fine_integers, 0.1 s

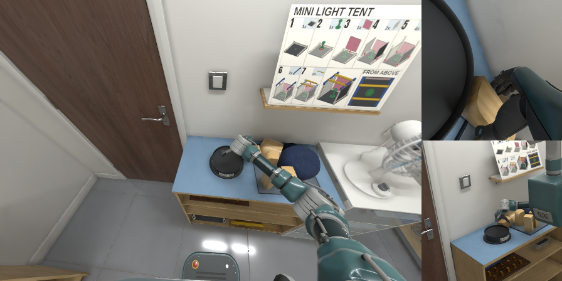R 631 -194 65, 4 -54 -84, 100 10 -2, 72, tips 15 3 124, 21 91 126, 4 90 125, -12 91 122, -26 85 110. Base. Camera 133 0 707, 66 3 -75, 4 -100 0
63054,-19359,6533,17969,19875,-5465,7236,1515,322,12441,2093,9094,12557,413,9021,12526,-1234,9083,12158,-2650,8453,11044,0,0,0

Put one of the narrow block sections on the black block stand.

63035,-19366,4465,17975,19883,-5463,6433,1515,822,12441,2093,8694,12557,413,8521,12526,-1234,8583,12158,-2714,8603,10915,-5,-21,0
